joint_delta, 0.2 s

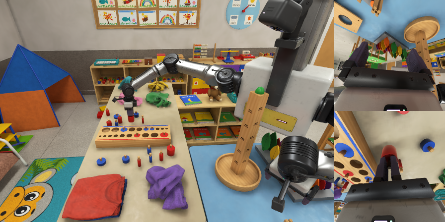R joints 54 96 -84 74 102 -63 20, 286 -762 107, 0 -1 -100, -70 -71 1, 11. L joints 92 41 -87 117 116 -102 -111, 381 161 287, -40 7 -91, -18 -98 0, 94. Torso joints 296. Base. Camera 885 141 754, -63 -59 -51, -69 73 0

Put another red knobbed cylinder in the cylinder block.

R563532497606448454589489 L500500500500499500500500 B500500500
